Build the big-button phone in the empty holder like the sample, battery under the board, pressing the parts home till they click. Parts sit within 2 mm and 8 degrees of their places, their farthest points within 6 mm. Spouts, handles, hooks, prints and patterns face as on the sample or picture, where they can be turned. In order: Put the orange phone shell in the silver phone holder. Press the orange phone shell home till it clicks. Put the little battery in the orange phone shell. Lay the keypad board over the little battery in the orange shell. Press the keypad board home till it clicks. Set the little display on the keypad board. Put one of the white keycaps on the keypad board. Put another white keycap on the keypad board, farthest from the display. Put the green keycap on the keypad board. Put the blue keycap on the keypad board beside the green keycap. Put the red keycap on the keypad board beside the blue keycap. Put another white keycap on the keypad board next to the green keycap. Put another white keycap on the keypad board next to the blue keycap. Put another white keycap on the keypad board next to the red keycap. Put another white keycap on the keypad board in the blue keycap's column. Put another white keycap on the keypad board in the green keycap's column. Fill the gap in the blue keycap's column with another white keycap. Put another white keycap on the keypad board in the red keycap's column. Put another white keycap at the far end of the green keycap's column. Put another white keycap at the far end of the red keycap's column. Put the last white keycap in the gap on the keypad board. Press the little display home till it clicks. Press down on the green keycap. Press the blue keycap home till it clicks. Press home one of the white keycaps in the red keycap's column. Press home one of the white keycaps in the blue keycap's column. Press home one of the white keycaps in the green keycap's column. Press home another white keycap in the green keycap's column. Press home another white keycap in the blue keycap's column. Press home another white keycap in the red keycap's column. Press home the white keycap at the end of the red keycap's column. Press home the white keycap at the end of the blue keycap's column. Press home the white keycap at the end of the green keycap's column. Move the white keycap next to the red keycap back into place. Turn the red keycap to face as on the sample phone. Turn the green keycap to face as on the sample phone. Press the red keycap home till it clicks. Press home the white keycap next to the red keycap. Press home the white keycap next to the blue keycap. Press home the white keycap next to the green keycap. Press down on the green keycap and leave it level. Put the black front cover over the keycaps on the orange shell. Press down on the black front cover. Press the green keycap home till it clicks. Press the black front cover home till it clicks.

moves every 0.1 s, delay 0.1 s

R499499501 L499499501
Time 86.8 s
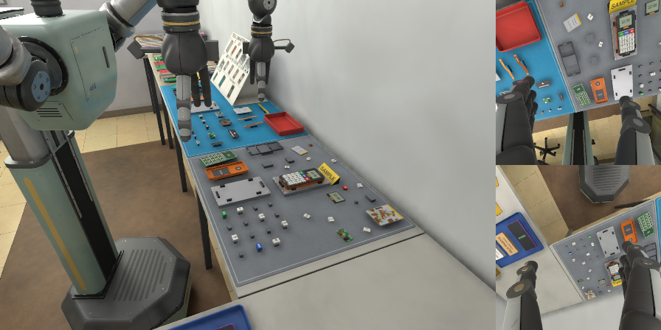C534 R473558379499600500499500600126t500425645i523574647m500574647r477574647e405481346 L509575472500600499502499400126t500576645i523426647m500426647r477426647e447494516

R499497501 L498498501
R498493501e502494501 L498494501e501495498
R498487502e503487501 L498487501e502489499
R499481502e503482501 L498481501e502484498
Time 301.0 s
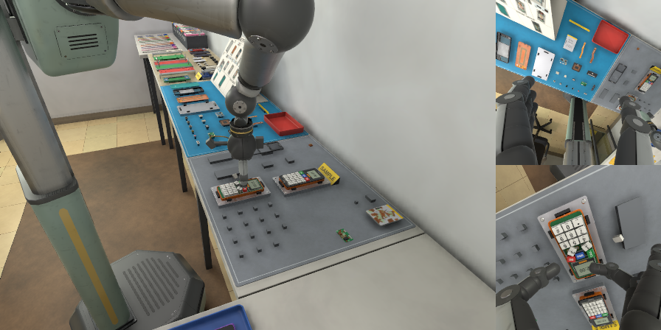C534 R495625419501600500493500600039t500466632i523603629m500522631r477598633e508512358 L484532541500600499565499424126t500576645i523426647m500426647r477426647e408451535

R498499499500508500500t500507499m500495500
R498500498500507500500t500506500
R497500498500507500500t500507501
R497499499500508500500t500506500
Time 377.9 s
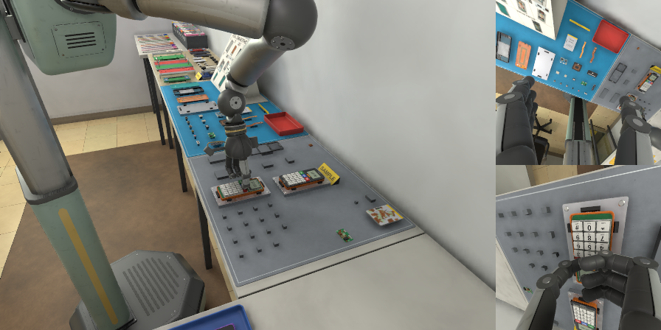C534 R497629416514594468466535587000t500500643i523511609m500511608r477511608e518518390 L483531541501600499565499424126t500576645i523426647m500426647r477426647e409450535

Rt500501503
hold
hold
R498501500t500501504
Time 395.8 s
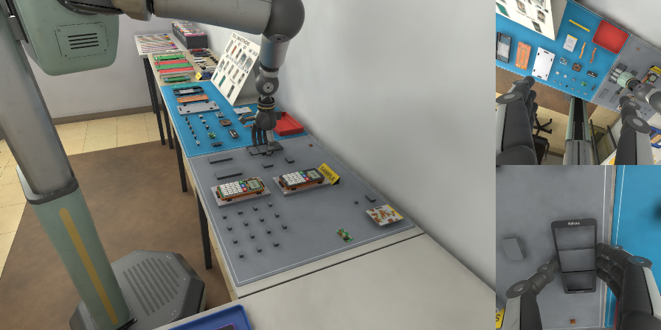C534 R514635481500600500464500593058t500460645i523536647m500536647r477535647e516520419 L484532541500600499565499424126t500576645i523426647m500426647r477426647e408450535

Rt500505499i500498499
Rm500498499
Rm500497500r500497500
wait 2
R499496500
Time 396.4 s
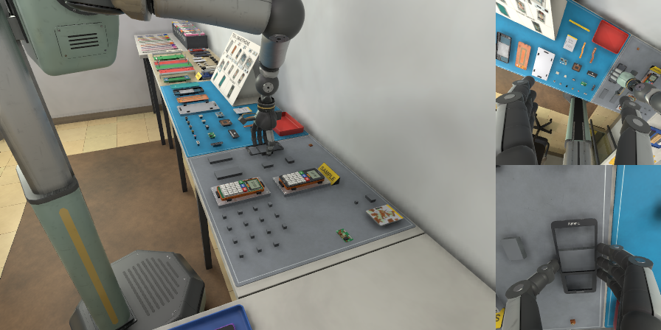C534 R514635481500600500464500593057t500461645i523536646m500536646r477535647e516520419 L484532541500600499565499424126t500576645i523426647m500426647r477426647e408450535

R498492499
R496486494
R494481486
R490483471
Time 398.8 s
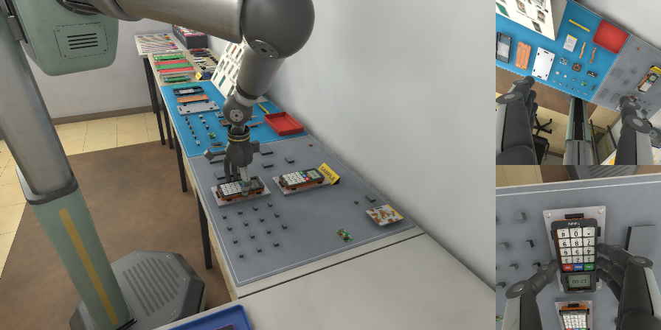C534 R494631419501600500463500593057t500461645i523536646m500535646r477535647e509514361 L484532541500600499565499424126t500576645i523426647m500426647r477426647e408451535

R498501499
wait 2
Rt500504500i500498500m500498500r500498500
Rt500501500i500499500m500499500r500499500
Rt500499500i500501500m500501500r500501500
hold
Rt500499500i500501500m500501500r500501500
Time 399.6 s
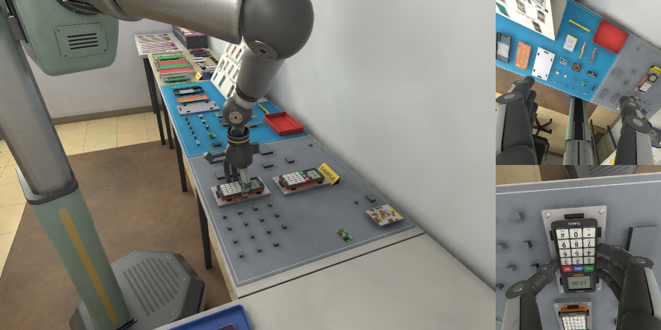C534 R493632419501600501462499593059t500460645i523537646m500537646r477536647e509514360 L484532541500600499565499424126t500576645i523426647m500426647r477426647e408451535

Rt500499500i500501500m500501500r500501500
Rt500496500i500504500m500503500r500503500
Rt500496500i500504500m500504500r500504500
Rt500497500i500504500m500504500r500505500
Rm500503500
hold
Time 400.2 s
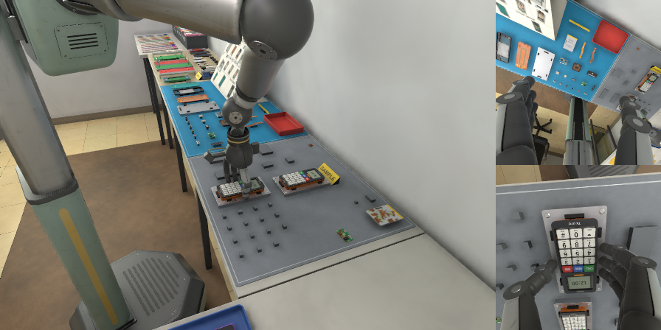C534 R493632419501600501462500593066t500457645i523541646m500541646r477541647e509514360 L484532541500600499565499424126t500576645i523426647m500426647r477426647e408451535

hold
R499498500
R499493500
R498488500499500500500e502493501
R498485500
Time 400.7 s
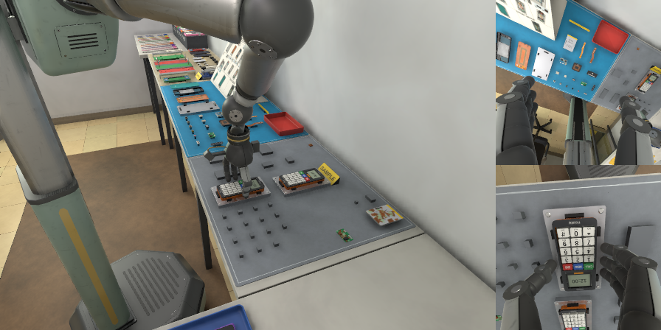C534 R494630419501600501462500593068t500456645i523542646m500542646r477542647e509514360 L484532541500600499565499424126t500576645i523426647m500426647r477426647e408451535

R499485501
R498490500500501501500
hold
R499499500
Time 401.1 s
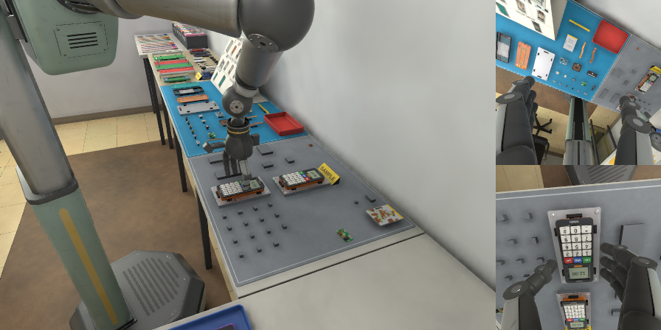C534 R493625419500600500463500593068t500456645i523542646m500542646r477542647e508511359 L484532541500600499565499424126t500576645i523426647m500426647r477426647e408450535

hold
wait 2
Rt500504501i500499501m500499501r500498501
Rt500524505i500492505m500492505r500491505
Rt500547503i500480508m500480508r500480508
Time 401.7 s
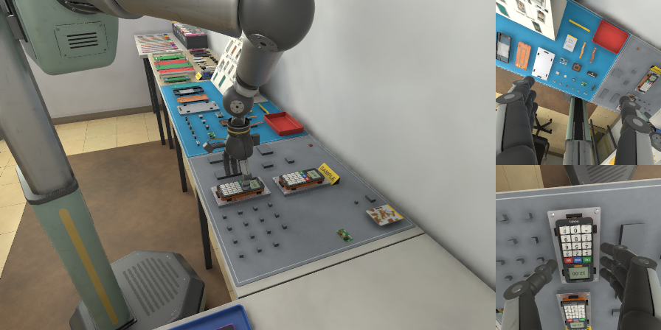C534 R493625419500600500463500593065t500458646i523541647m500541647r477541648e508511359 L484532541500600499565499424126t500576645i523426647m500426647r477426647e408450535

Rt500565492i500473508m500473507r500473507
Rt500566479i500474504m500474504r500474503
Rt500544481
Rt500527483
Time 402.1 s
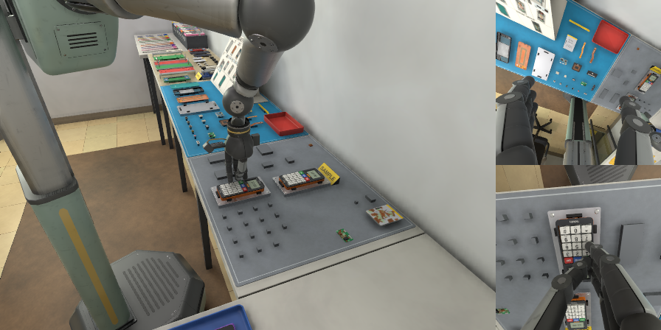C534 R493625419500600500463500593000t500516645i523516656m500526657r477516656e508511359 L484532541500600499565499424126t500576645i523426647m500426647r477426647e408450535

Rt500514490i500495499m500488499r500495499
Rt500507494i500491492m500476491r500488490
Rt500494498i500495476m500476474r500495476
Rt500483501i500499460m500483457r500504461
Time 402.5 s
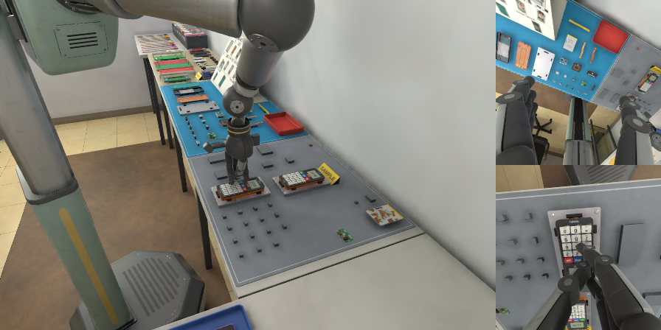C534 R493625419500600500463500593000t500518644i523503651m500526656r477501649e508511359 L484532541500600499565499424126t500576645i523426647m500426647r477426647e408450535

Rt500481500i500510463m500487457r500511467
Rt500484503m500486466
Rt500490501i500508492r500506494
Rt500494501i500504497m500500495r500504497
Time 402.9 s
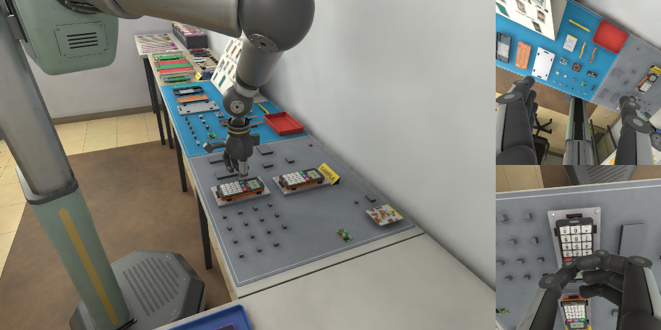C534 R493625419500600500463500593000t500502645i523508610m500513612r477508612e508511359 L484532541500600499565499424126t500576645i523426647m500426647r477426647e408450535

Rt500498500i500502499r500502497
R500500501496500498500r500501497
R503502503490500496500m500499499
R506503506486500495500
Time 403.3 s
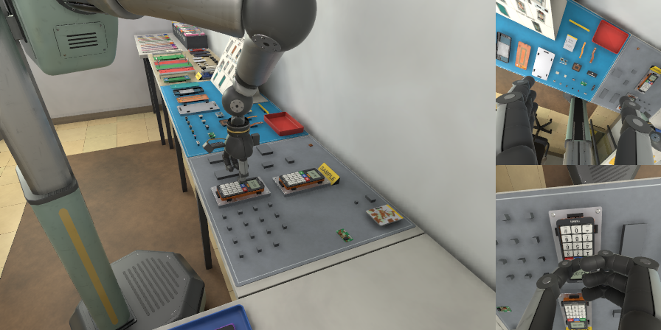C534 R494625419502600496463504593000t500499644i523511608m500513609r477511609e510512361 L484531540500600499565499424126t500576645i523426647m500426647r477426647e408450535

R507503507485500494500
R506503506485500494500
R504503504486500495500t500501501m500499500e509507556
R503505502490500496500
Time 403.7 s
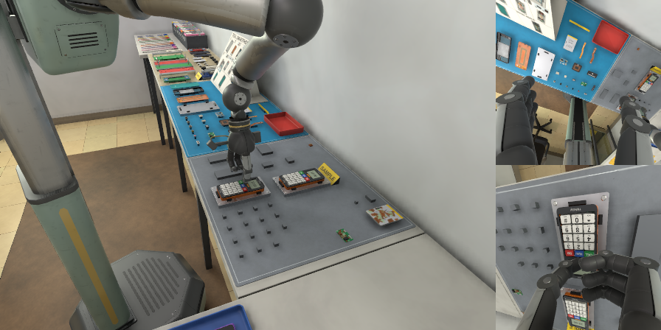C534 R498627421510596474464528589000t500499644i523511608m500512609r477511608e517515384 L484532541500600499565499424126t500576645i523426647m500426647r477426647e408450535

R501508501
R499511499499500499500
R498513499
R498516500
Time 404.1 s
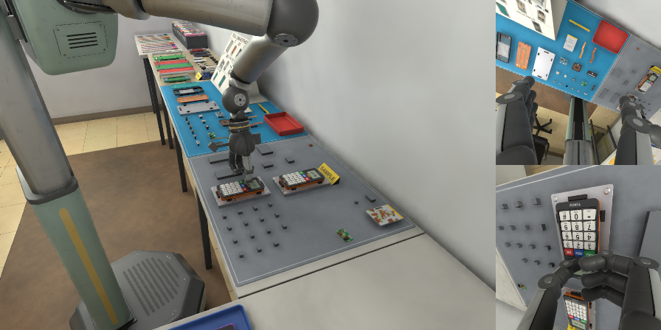C534 R499629422514594468465535587000t500500644i523511608m500511609r477511608e518517395 L483531540500600499565499424126t500576645i523426647m500426647r477426647e408450535

hold
R499515499
Rt500501502
Rt500501503
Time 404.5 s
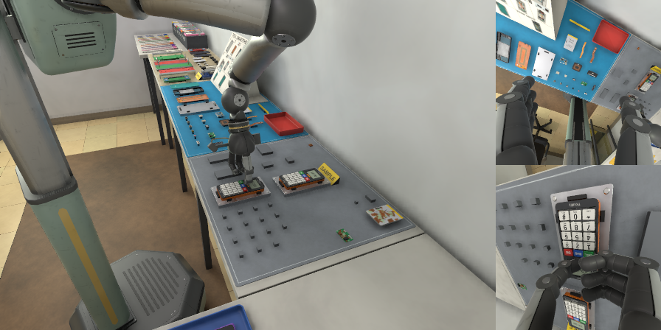C534 R499629422514594467465535587000t500499643i523511608m500511609r477511608e518518395 L483532541500600499565499424126t500576645i523426647m500426647r477426647e409451535

R498507499
R498494499t500501503e501493499
R496489500t500502502e502487504
R491491503e502489510
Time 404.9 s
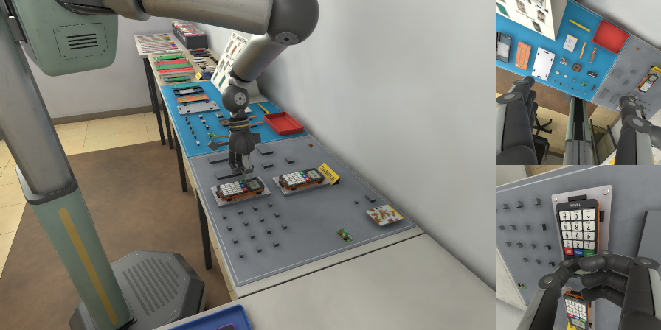C534 R499628422513594468465535587000t500499646i523511608m500511609r477511608e518517395 L484532541500600499565499424126t500576645i523426647m500426647r477426647e409451534

R487496505500500500500t500501499
R486499506t500500499
R489500505
R495500503
